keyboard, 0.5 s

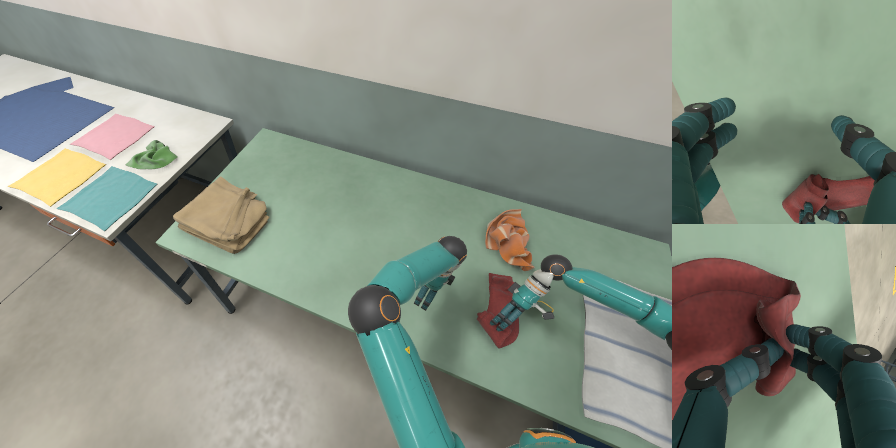R 487 939 305, -50 76 -42, -58 -66 -49, 0, tips 0 -8 144, 12 9 146, -12 9 146. L 272 870 380, 0 100 -1, 57 1 82, 79, tips 0 49 145, 12 -47 147, -12 -48 147. Base. Camera 1786, -1 81 59, 100 1 0

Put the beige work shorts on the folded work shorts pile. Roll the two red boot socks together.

R> d14 f6 w10 k8 q4 j9 x1 thumb 0 -4 1 index 0 3 1 middle 0 4 1
